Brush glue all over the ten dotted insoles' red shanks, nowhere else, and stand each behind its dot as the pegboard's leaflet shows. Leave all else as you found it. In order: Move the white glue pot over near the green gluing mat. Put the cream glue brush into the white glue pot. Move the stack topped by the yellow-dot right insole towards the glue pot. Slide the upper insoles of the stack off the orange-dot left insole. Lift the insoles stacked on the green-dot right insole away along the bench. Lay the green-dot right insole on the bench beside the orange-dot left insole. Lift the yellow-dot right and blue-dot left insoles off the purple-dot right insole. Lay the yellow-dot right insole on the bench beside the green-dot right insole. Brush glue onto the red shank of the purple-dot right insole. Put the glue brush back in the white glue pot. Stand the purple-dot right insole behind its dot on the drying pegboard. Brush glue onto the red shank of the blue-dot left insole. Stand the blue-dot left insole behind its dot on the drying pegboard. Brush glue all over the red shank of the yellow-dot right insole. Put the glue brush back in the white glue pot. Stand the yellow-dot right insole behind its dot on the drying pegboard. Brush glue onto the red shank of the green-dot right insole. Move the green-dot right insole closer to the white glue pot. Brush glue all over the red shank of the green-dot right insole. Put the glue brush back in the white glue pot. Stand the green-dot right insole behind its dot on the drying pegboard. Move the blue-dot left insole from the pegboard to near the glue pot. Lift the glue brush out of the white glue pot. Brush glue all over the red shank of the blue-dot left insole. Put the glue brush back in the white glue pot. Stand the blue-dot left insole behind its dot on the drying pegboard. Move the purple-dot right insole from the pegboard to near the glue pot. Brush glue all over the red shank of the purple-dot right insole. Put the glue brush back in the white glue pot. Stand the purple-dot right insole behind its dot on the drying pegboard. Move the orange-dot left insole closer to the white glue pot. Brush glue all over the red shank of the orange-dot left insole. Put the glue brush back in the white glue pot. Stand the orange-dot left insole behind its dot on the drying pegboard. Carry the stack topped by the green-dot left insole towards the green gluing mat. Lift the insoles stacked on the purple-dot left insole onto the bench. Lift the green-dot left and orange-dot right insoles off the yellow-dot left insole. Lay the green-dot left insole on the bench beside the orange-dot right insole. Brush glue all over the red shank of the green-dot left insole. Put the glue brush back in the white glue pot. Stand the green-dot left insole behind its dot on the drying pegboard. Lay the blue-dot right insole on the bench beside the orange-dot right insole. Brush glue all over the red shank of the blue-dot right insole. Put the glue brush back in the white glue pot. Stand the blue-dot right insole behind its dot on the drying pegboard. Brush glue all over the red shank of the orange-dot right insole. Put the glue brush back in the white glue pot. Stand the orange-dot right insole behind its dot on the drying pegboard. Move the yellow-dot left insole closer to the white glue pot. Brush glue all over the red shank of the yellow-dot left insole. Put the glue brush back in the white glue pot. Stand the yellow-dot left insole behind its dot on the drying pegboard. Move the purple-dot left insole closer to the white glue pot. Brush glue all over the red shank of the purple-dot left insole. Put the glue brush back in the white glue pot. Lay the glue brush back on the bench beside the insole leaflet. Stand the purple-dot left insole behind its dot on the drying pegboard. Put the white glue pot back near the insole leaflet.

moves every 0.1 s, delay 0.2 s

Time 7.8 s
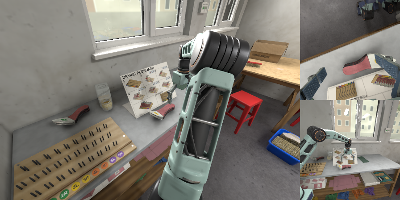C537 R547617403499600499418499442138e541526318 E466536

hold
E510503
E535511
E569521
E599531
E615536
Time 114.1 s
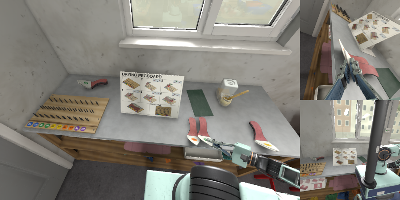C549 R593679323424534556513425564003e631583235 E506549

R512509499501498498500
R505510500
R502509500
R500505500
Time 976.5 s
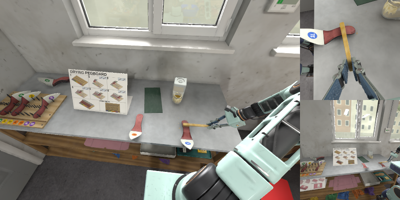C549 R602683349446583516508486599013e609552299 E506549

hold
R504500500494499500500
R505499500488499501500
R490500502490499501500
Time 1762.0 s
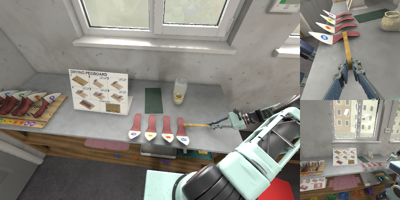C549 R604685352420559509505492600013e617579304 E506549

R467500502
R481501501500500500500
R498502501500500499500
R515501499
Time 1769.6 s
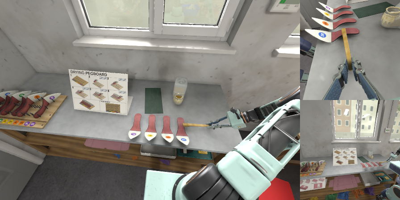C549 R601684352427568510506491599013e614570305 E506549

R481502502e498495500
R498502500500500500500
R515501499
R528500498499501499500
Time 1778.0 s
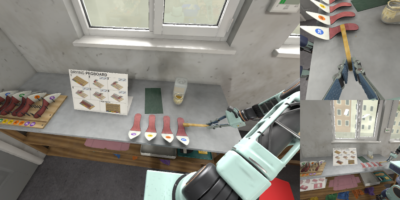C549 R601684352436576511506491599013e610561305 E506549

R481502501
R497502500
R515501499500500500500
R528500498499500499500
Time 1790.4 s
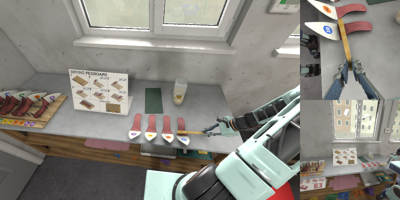C549 R590686339453586518505482598013e605544297 E506549

R511501499
R520501499
R524500498500501499500
R521500498
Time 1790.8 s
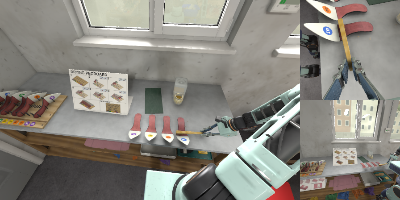C549 R592686339453586518505482598013e605544297 E506549

R504498500
R485497502
R474498502
R476500502
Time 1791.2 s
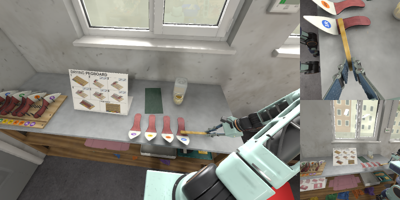C549 R596686339454587519506482598013e606546296 E506549

R487502501
R499502500500500500500
R511501499
R520500499
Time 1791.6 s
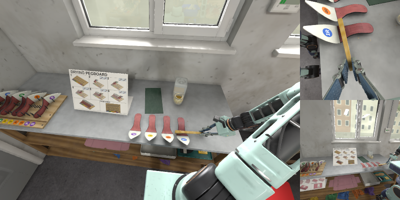C549 R588686339454587519506482598013e604543297 E506549

R524500498500500499500
R521500498e505503496
R503498500e501499497
R484497501e495494500
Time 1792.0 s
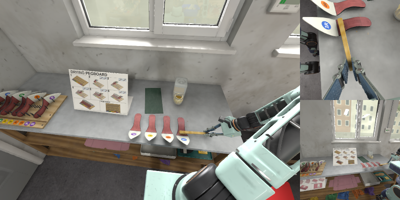C549 R597686339455587519506482598013e605545297 E506549

R475498502e493493502
R476501502e495496502
R487502501e498499502
R498502500500500500500e501501501
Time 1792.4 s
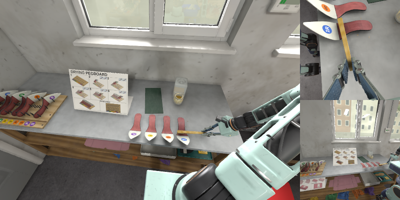C549 R590685339456588519506482598013e605543296 E506549

R511501499e503502499
R520500499500500499500e504503498
R524500498
R521500498
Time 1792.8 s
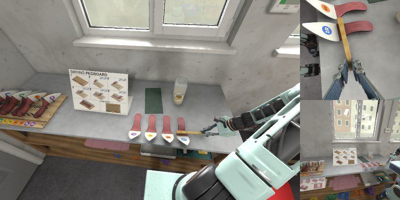C549 R591686339456588519506482598013e604543297 E506549

R503498500
R484497501
R475498502
R476500502
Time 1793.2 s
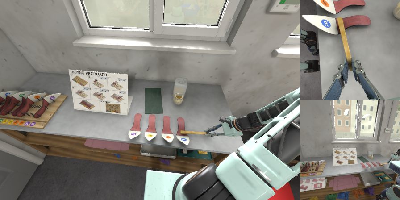C549 R596686339456588519506482598013e606544296 E506549

R486502501500500500500
R498503500
R511501500500500500500
R520500499
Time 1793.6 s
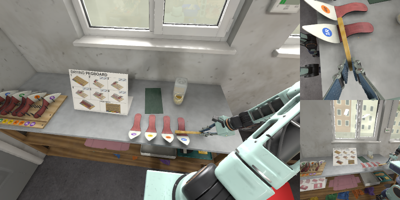C549 R588686339457588519505482598013e603542297 E506549

R522500498500500499500
R520500498
R512500499500501499500
hold
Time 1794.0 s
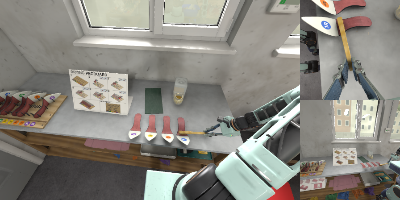C549 R596686339457589519505482598013e605544296 E506549

R500500500
hold
R499500500
R491498501
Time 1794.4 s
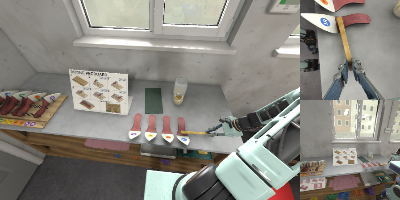C549 R598686339458589519506482598013e605544296 E506549

R482497502
R477498502
R477500502
R487502501
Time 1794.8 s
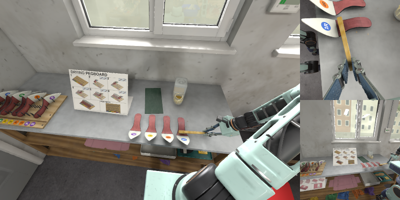C549 R593685339458589519506482598013e604542296 E506549

R499502500
R511501499500500500500
R520500498
R524500498500500499500
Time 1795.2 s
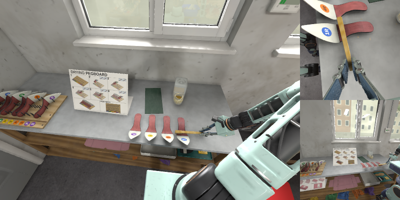C549 R589686339458589519506482598013e603542297 E506549

R521500498
R503499500
R485497501
R475498502
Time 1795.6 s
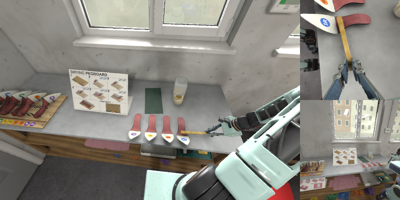C549 R598686339459589519506482598013e604543296 E506549

R476500502
R487502501
R499502501500500500500
R511501499
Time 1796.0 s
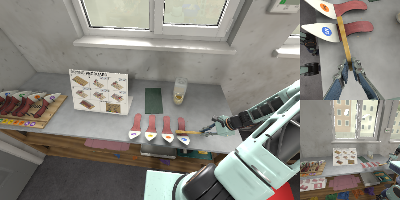C549 R588686339460590519506482598013e602541297 E506549

R520500498500500499500
R524500498
R521500498499500499500
R503498500
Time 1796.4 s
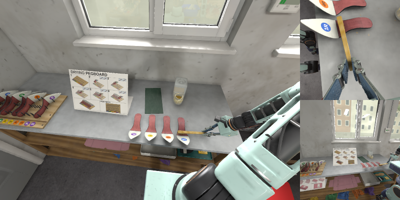C549 R594686339460590519506482598013e603542297 E506549

R484497502500500499500
R474498502
R476500502
R487502501
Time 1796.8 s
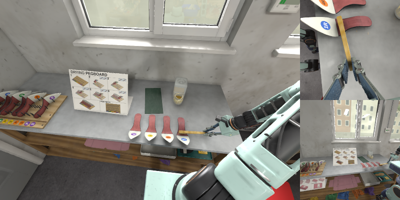C549 R593685339461590518505482598013e602541297 E506549

R499503500
R511502499
R520500498500501499500
R524499498
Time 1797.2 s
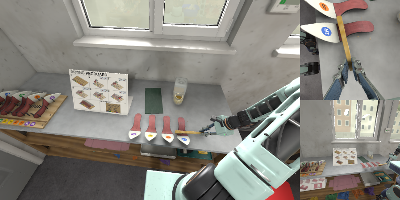C549 R589686339461590518505482598013e601541298 E506549

R521499498500500499500
R504499500
R484497501
R474498502
